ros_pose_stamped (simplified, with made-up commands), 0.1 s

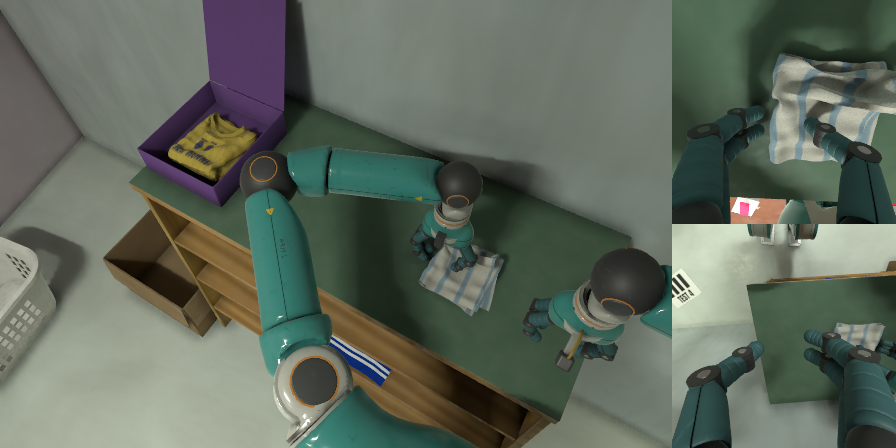R 375 -15 1000, 9 5 -99, -8 100 4, 44, tips 0 -31 146, 12 30 147, -12 30 147. L 464 225 871, 0 1 -100, 8 -100 -1, 44, tips 0 31 146, 12 -29 147, -12 -30 147. Base. Camera -26 42 1758, 41 37 -83, 61 -79 -6
right_pose: {position: {x: 0.3751, y: -0.0146, z: 1.0001}, orientation: {x: -0.041, y: 0.998, z: 0.024, w: 0.046}}
right_gripper: {position: 0.0439}
right_thumb: {thumb_x: 0.0000, thumb_y: -0.0309, thumb_z: 0.1456}
right_index: {index_x: 0.0115, index_y: 0.0300, index_z: 0.1469}
right_middle: {middle_x: -0.0115, middle_y: 0.0301, middle_z: 0.1468}
left_pose: {position: {x: 0.4640, y: 0.2253, z: 0.8714}, orientation: {x: -0.999, y: -0.042, z: -0.002, w: 0.006}}
left_gripper: {position: 0.0436}
left_thumb: {thumb_x: 0.0000, thumb_y: 0.0311, thumb_z: 0.1456}
left_index: {index_x: 0.0115, index_y: -0.0295, index_z: 0.1466}
left_middle: {middle_x: -0.0115, middle_y: -0.0298, middle_z: 0.1467}
base: {forward: 0.0000, left: 0.0000, turn_left: 0.000}

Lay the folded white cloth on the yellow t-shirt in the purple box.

right_pose: {position: {x: 0.3752, y: -0.0146, z: 1.0001}, orientation: {x: -0.041, y: 0.998, z: 0.024, w: 0.046}}
right_gripper: {position: 0.0444}
right_thumb: {thumb_x: 0.0000, thumb_y: -0.0314, thumb_z: 0.1456}
right_index: {index_x: 0.0115, index_y: 0.0302, index_z: 0.1469}
right_middle: {middle_x: -0.0115, middle_y: 0.0297, middle_z: 0.1468}
left_pose: {position: {x: 0.4640, y: 0.2253, z: 0.8684}, orientation: {x: -0.999, y: -0.042, z: -0.002, w: 0.006}}
left_gripper: {position: 0.0442}
left_thumb: {thumb_x: 0.0000, thumb_y: 0.0309, thumb_z: 0.1456}
left_index: {index_x: 0.0115, index_y: -0.0290, index_z: 0.1465}
left_middle: {middle_x: -0.0115, middle_y: -0.0302, middle_z: 0.1467}
base: {forward: 0.0000, left: 0.0001, turn_left: 0.000}
